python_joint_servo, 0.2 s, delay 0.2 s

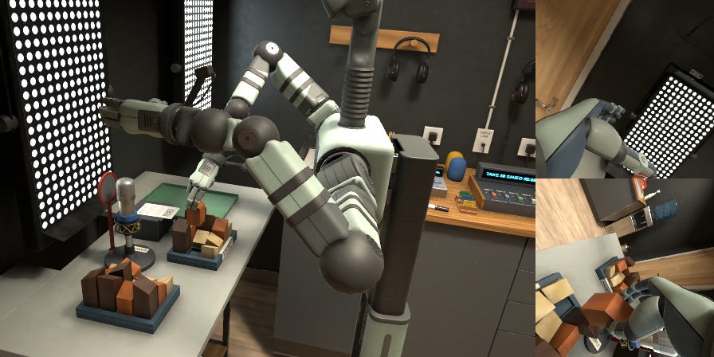R joints 133 19 48 124 17 8 -78, 436 16 184, 36 -5 -93, 13 99 0, 33, tips 12 16 104, 20 62 105, 5 62 105, -9 36 47. L joints 144 93 80 117 42 -9 11, 471 310 515, 45 -89 -9, -90 -44 -4, 81, tips 13 10 103, 18 -89 104, 3 -89 105, -11 -90 102. Torso joints 825. Base. Camera 174 1060 710, 6 -92 -38, -99 -10 7
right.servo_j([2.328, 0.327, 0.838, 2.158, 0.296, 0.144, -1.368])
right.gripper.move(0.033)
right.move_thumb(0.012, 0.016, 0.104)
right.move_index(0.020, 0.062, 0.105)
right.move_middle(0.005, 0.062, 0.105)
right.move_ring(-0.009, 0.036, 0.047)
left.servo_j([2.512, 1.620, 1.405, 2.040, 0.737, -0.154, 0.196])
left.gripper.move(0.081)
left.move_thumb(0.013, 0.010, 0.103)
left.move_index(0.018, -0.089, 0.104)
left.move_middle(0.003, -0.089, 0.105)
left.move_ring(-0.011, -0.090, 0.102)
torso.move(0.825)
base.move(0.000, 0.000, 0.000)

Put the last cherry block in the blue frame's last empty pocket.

right.servo_j([2.143, 0.304, 0.782, 2.135, 0.229, 0.296, -1.490])
right.gripper.move(0.018)
right.move_thumb(0.013, 0.032, 0.101)
right.move_index(0.019, 0.054, 0.103)
right.move_middle(0.005, 0.055, 0.103)
right.move_ring(-0.009, 0.035, 0.048)
left.servo_j([2.511, 1.622, 1.404, 2.041, 0.735, -0.153, 0.195])
